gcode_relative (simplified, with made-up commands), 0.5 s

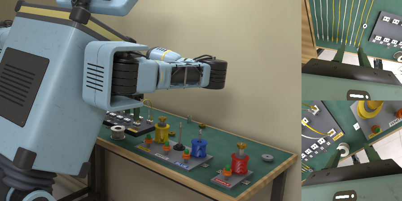R 320 -33 113, 2 0 -100, -34 -94 0, 72. L 360 365 161, -1 0 -100, 0 -100 0, 39. Base. Camera -641 -1011 605, 70 64 -30, 68 -73 3

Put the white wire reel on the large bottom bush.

T1 G91 G1 X-13.4 Y51.9 Z-38.1 A0.2 B1.2 C0.4 S72.3
